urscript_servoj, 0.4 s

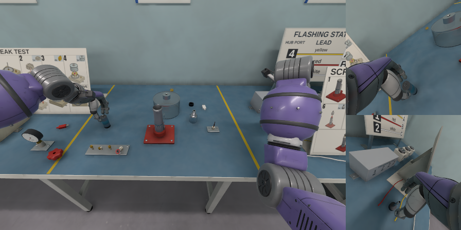R joints 80 10 11 88 -37 -112 44, 575 -414 86, 0 0 -100, 17 -99 0, 54, tips 15 13 124, 24 81 125, 6 81 125, -10 40 66. L joints 119 60 -89 96 63 -58 42, 621 292 67, 0 0 -100, -100 1 0, 32, tips 15 -22 124, 24 -69 125, 6 -69 125, -10 -40 66. Torso joints 307. Base. Head 0 40. Camera 203 0 418, 77 0 -64, 0 -100 0
servoj([1.3923, 0.1816, 0.1893, 1.5382, -0.6397, -1.9606, 0.7749]) # right
rq_move(112) # right
set_thumb([0.015, 0.013, 0.124]) # right
set_index([0.024, 0.081, 0.125]) # right
set_middle([0.006, 0.081, 0.125]) # right
set_ring([-0.010, 0.040, 0.066]) # right
servoj([2.0761, 1.0558, -1.5458, 1.6687, 1.1031, -1.0066, 0.7379]) # left
rq_move(170) # left
set_thumb([0.015, -0.022, 0.124]) # left
set_index([0.024, -0.069, 0.125]) # left
set_middle([0.006, -0.069, 0.125]) # left
set_ring([-0.010, -0.040, 0.066]) # left
set_torso([0.307])
set_base([0.000, 0.000, 0.0000])
set_head([0.0016, 0.6991])

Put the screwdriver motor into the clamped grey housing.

rq_move(111) # right
set_thumb([0.015, 0.012, 0.124]) # right
set_middle([0.006, 0.082, 0.125]) # right
servoj([2.0652, 1.0552, -1.5476, 1.6679, 1.0941, -0.9965, 0.7434]) # left
rq_move(202) # left
set_thumb([0.015, -0.028, 0.124]) # left
set_index([0.024, -0.062, 0.125]) # left
set_middle([0.006, -0.062, 0.125]) # left
set_ring([-0.010, -0.040, 0.065]) # left
set_base([0.000, 0.000, 0.0001])
set_head([0.0003, 0.6988])
